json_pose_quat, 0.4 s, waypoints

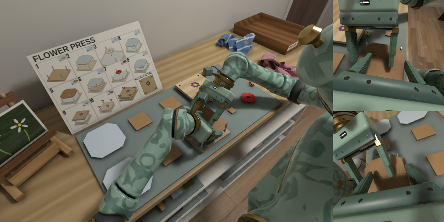R 474 -55 72, -4 77 -64, 99 -6 -13, 90. L 431 -51 71, 5 -77 -64, -99 5 -13, 90. Base. Camera 173 319 595, 55 -41 -73, -63 -78 -3
{"right": {"position": [0.474, -0.055, 0.072], "rotation": [0.330, -0.677, -0.602, -0.266], "gripper": 0.090}, "left": {"position": [0.431, -0.051, 0.071], "rotation": [0.263, 0.602, -0.676, 0.334], "gripper": 0.090}, "base": [0.000, 0.000, 0.000]}

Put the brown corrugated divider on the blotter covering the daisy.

{"right": {"position": [0.474, -0.055, 0.051], "rotation": [0.335, -0.675, -0.603, -0.262], "gripper": 0.089}, "left": {"position": [0.434, -0.050, 0.049], "rotation": [0.259, 0.603, -0.675, 0.338], "gripper": 0.089}}
